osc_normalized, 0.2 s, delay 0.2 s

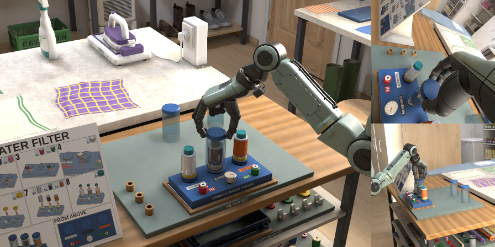R 494 243 180, 0 1 -100, 69 72 1, 50, tips 20 23 149, 31 92 150, 8 93 150, -13 51 67. Base. Camera -564 955 927, 75 -44 -49, -50 -87 0

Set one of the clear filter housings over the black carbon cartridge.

[0.002, 0.010, 0.001, -0.010, -0.006, -0.430, 0.39, 0.000, 0.000, 0.000, 0.000, 0.000, 0.000, 0.000, 0.000, 0.000, 0.000, 0.000, 0.000, 0.000, 0.000, 0.000]
